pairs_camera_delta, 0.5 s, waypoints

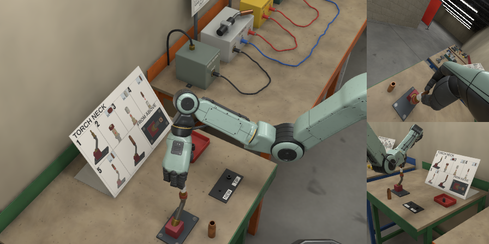R -3 187 1473, 1 69 73, -26 70 -66, 1, tips 19 42 149, 21 72 150, 8 52 89, -13 48 80. Camera 1434, -2 -68 -73

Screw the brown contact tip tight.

position x=+0 y=+0 z=-1 rotation rx=+0.1 ry=+0.6 rz=+0.8 grip=-1 thumb thumb_x=+1 thumb_y=+11 thumb_z=-4 index index_x=+2 index_y=-11 index_z=-3 middle middle_x=+0 middle_y=+0 middle_z=-3 ring ring_x=+0 ring_y=+0 ring_z=-3
